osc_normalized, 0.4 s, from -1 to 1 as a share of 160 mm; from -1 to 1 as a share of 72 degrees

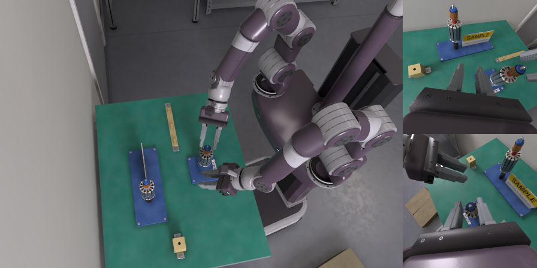R 376 -48 199, 40 57 -72, 82 -57 0, 35. L 432 55 166, 59 -50 -64, -64 -76 1, 30. Base. Camera 696 417 1225, -26 -43 -86, -91 40 8

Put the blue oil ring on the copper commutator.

[-0.130, -0.379, 0.175, 0.000, 0.000, 0.000, -0.51, -0.002, -0.001, 0.001, 0.000, 0.000, 0.000, 0.37, 0.000, 0.000, 0.000]
